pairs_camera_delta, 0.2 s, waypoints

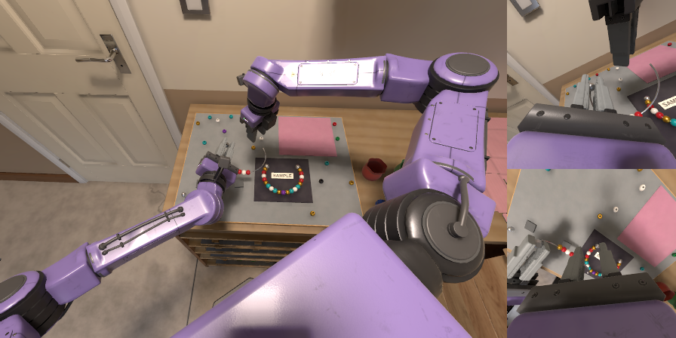R 9 -106 685, -7 41 91, 73 -60 33, 30. L -76 -68 668, 18 -75 63, 81 48 34, 13. Base. Head -32 58. Camera 1504, 0 -53 -85

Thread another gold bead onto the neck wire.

R: position x=-10 y=-8 z=+64 rotation rx=+5.4 ry=-10.1 rz=-1.4 | L: position x=+0 y=+0 z=+0 rotation rx=+0.1 ry=+0.1 rz=+0.0 grip=-13 | head pan=+0.4 tilt=+0.0
